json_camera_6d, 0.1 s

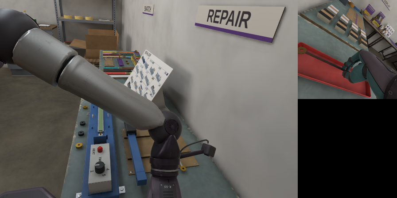R 41 300 386, -9 91 42, 7 42 -90, 3, tips 15 36 124, 24 53 126, 7 55 125, -10 41 62, -22 40 56. Base. Camera 511, 8 -89 -45
{"arm": {"position": [0.041, 0.300, 0.386], "rotation": [0.994, 0.050, 0.097, 0.067, 0.422, -0.904], "gripper": 0.003, "thumb": [0.015, 0.036, 0.124], "index": [0.024, 0.053, 0.126], "middle": [0.007, 0.055, 0.125], "ring": [-0.010, 0.041, 0.062], "little": [-0.022, 0.040, 0.056]}, "base": [0.000, 0.000, 0.000]}

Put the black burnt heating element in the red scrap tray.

{"arm": {"position": [0.039, 0.317, 0.395], "rotation": [0.994, 0.027, 0.105, 0.084, 0.424, -0.902], "gripper": 0.000, "thumb": [0.016, 0.039, 0.123], "index": [0.024, 0.051, 0.125], "middle": [0.007, 0.054, 0.125], "ring": [-0.010, 0.041, 0.062], "little": [-0.021, 0.040, 0.056]}, "base": [0.000, 0.000, 0.000]}
